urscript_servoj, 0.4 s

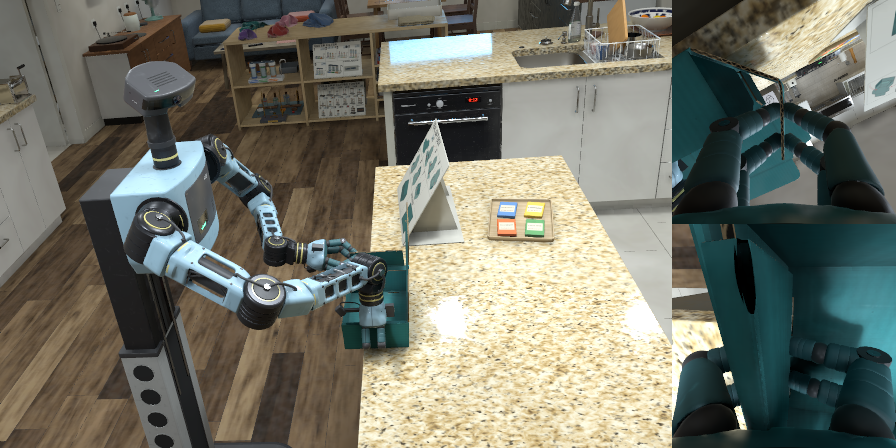R joints 58 19 -76 68 55 -88 -42, 521 -126 911, 1 -15 -99, -1 99 -15, 2, tips 19 -9 107, 19 10 106, -19 9 106, -19 -9 107. L joints 18 45 -72 122 -48 -78 -26, 460 152 1013, 97 11 -23, 1 88 47, 0, tips 19 4 129, 19 -8 129, -19 -7 128, -19 5 127. Torso joints 831. Base. Camera 631 -1441 1969, -12 88 -46, 99 8 -10
servoj([1.0162, 0.3249, -1.3185, 1.1903, 0.9554, -1.5419, -0.7373]) # right
rq_move(250) # right
set_thumb([0.019, -0.009, 0.107]) # right
set_index([0.019, 0.010, 0.106]) # right
set_middle([-0.019, 0.009, 0.106]) # right
set_ring([-0.019, -0.009, 0.107]) # right
servoj([0.3104, 0.7772, -1.2649, 2.1297, -0.8402, -1.3592, -0.4509]) # left
rq_move(255) # left
set_thumb([0.019, 0.004, 0.129]) # left
set_index([0.019, -0.008, 0.129]) # left
set_middle([-0.019, -0.007, 0.128]) # left
set_ring([-0.019, 0.005, 0.127]) # left
set_torso([0.831])
set_base([0.000, 0.000, 0.0000])

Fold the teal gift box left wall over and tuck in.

servoj([1.0094, 0.3104, -1.3276, 1.1618, 0.9504, -1.5301, -0.7434]) # right
rq_move(255) # right
set_thumb([0.019, 0.003, 0.098]) # right
set_index([0.019, -0.007, 0.092]) # right
set_middle([-0.019, -0.008, 0.092]) # right
set_ring([-0.019, 0.010, 0.090]) # right
servoj([0.3125, 0.7668, -1.2869, 2.0747, -0.8711, -1.3743, -0.4990]) # left
rq_move(254) # left
set_thumb([0.019, -0.020, 0.113]) # left
set_index([0.019, 0.026, 0.102]) # left
set_middle([-0.019, 0.025, 0.105]) # left
set_ring([-0.019, -0.025, 0.104]) # left
set_torso([0.830])
